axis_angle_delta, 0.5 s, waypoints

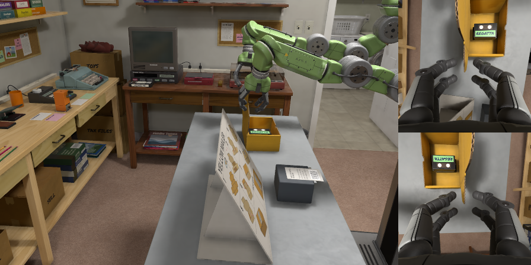R 693 -153 1101, 7 38 -92, 99 9 11, 29, tips 18 -23 147, 18 23 146, -18 23 146, -18 -23 146. L 665 156 1101, 14 -37 -92, -99 -9 -11, 29, tips 19 23 147, 18 -22 146, -18 -23 146, -18 23 146. Base. Camera 709 1405 1522, 12 -91 -40, -99 -13 1

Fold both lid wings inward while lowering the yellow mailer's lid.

right position: 0.0 1.0 -2.6; rotation: 0.16 0.93 0.32 2.6; gripper: 2.2; thumb: 0.0 0.2 0.0; index: 0.0 -0.1 0.0; middle: 0.0 -0.2 0.0; ring: 0.0 0.1 0.0
left position: -0.1 -1.1 -2.6; rotation: 0.10 0.97 0.22 2.3; gripper: 2.2; thumb: 0.0 -0.3 0.0; index: 0.0 0.2 0.0; middle: 0.0 0.1 0.0; ring: 0.0 -0.2 0.0
base: 0.0 0.0 0.0
